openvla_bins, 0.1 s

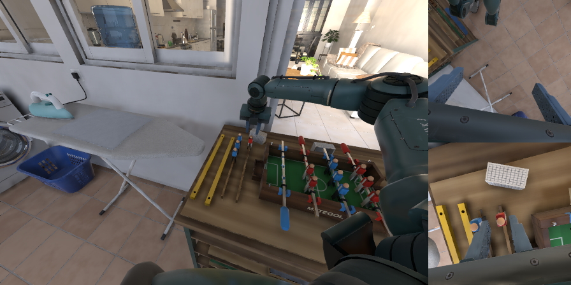R 166 -52 669, 8 62 78, 95 20 -25, 30. L -303 42 91, 0 79 61, -93 23 -30, 110. Base. Head -22 38. Camera 483, 0 -79 -61

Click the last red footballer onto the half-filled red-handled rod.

128 133 132 128 127 127 71 128 128 128 128 128 128 255 128 128 128 128 128
